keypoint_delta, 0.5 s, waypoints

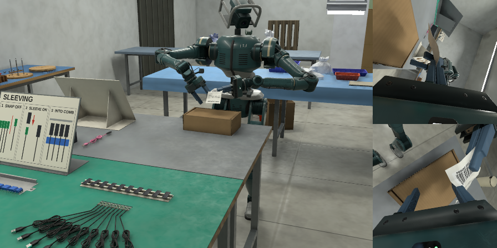R 94 484 1939, 57 81 -11, 59 -50 -64, 80. L 165 433 1916, -96 15 -22, -10 -97 -23, 0. Base. Camera 1436, -1 31 95, 100 2 0

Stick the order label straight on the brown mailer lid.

R493507501525491473516471499 L501488500501504501500496499 B500500500
